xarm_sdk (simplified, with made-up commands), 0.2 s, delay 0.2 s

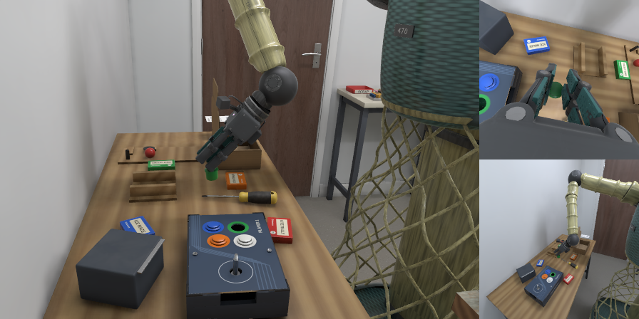R 661 -55 155, 62 -22 -75, -33 -94 -1, 22. Base. Camera 894 747 495, -33 -86 -38, -94 35 3
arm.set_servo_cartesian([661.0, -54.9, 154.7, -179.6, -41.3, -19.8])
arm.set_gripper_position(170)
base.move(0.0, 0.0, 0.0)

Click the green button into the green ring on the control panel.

arm.set_servo_cartesian([654.3, 47.3, 154.6, -179.7, -44.1, -4.0])
arm.set_gripper_position(134)
base.move(0.1, 0.0, 0.0)
